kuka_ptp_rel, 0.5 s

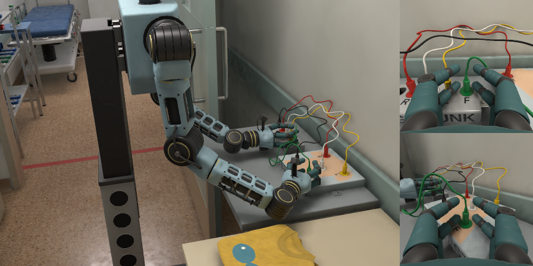R joints -2 -3 29 68 95 -76 -29, 476 -204 68, 70 71 0, 71 -70 5, 22, tips 19 -19 131, 19 19 131, -19 19 131, -19 -19 131. L joints 1 -3 -39 62 62 46 34, 524 35 69, 100 0 0, 0 -100 -3, 21, tips 19 19 131, 19 -18 131, -19 -19 131, -19 19 131. Torso joints 847. Base. Camera -62 -1286 750, 17 89 -42, 98 -21 -5

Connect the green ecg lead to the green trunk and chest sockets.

R: PTP_REL {A1 -13.04, A2 -0.26, A3 4.58, A4 17.82, A5 3.90, A6 -5.51, A7 7.54}
R: GRIP(20.3)
R: SET_ring({ring_x 0.0, ring_y 1.0, ring_z -0.3})
L: PTP_REL {A1 -17.40, A2 5.28, A3 -1.80, A4 23.02, A5 0.55, A6 0.14, A7 -10.05}
L: GRIP(20.1)
L: SET_middle({middle_x 0.0, middle_y 1.7, middle_z -0.3})
L: SET_ring({ring_x 0.0, ring_y -1.6, ring_z 0.0})
